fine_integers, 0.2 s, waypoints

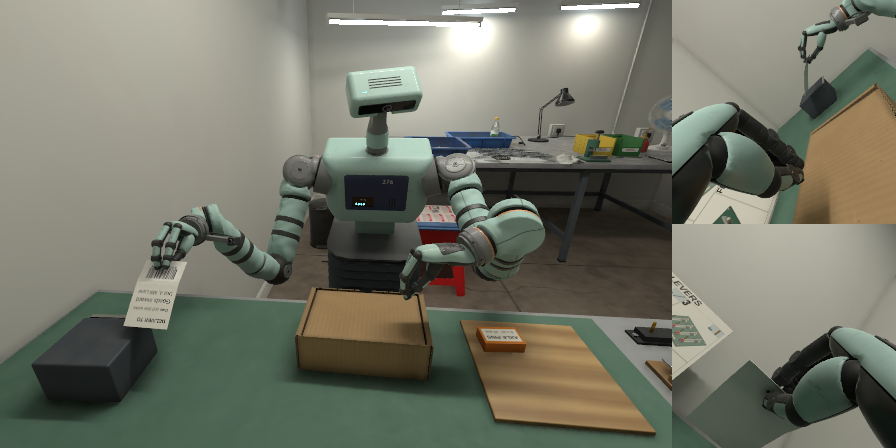R 670 -359 166, 88 4 -47, 47 2 88, 0, tips 13 32 104, 18 43 105, 3 43 105. L 655 56 128, 16 -47 -87, -28 82 -50, 0, tips 12 -35 104, 18 -42 105, 4 -41 105. Base. Camera 1143 -4 449, -92 -11 -38, -11 99 -1
67012,-35900,16618,15295,15982,9632,0,1284,3231,10366,1791,4301,10501,323,4269,10505,65502,5610,12811,-4860,29202,-7807,0,1219,-3465,10404,1793,-4213,10533,394,-4088,10526,0,0,0

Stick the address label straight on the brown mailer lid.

66326,-29939,16618,15299,16221,9556,0,1300,3440,10277,1733,4197,10407,363,4199,10578,65382,5561,12880,-4977,29223,-7808,0,1297,-3790,10285,1722,-3891,10372,427,-4022,10450,-6,4,5
